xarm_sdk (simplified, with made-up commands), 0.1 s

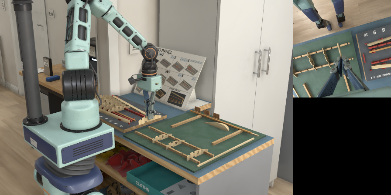R 404 59 99, 1 0 -100, 0 100 0, 2. Base. Camera -592 -1081 701, 62 72 -33, 76 -65 -1
arm.set_servo_cartesian([404.2, 59.2, 99.0, 180.0, 0.3, 180.0])
arm.set_gripper_position(12)
base.move(0.0, 0.0, 0.0)

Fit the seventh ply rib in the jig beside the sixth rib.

arm.set_servo_cartesian([404.8, 58.6, 100.4, 180.1, 0.2, 180.0])
arm.set_gripper_position(0)
base.move(0.1, 0.0, 0.0)
